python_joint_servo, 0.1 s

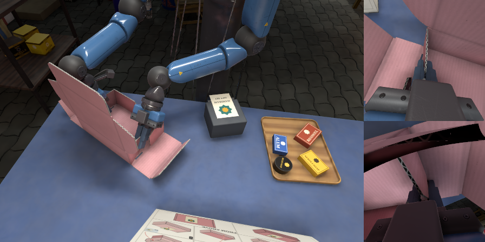R joints -12 15 73 3 -100 12, 464 -121 17, -21 0 -98, 0 -100 0, 21. L joints -29 -7 92 -34 -55 52, 495 103 34, 67 16 -73, 20 -98 -3, 6. Torso joints 741. Base. Camera 722 452 638, -50 -39 -77, -63 78 2
right.servo_j([-0.213, 0.257, 1.274, 0.050, -1.739, 0.217])
right.gripper.move(0.021)
left.servo_j([-0.504, -0.119, 1.598, -0.596, -0.959, 0.908])
left.gripper.move(0.006)
torso.move(0.741)
base.move(0.000, 0.000, 0.000)

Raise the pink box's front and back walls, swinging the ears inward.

right.servo_j([-0.213, 0.259, 1.286, 0.046, -1.762, 0.222])
left.servo_j([-0.499, -0.121, 1.538, -0.639, -0.885, 0.984])
left.gripper.move(0.000)
torso.move(0.740)
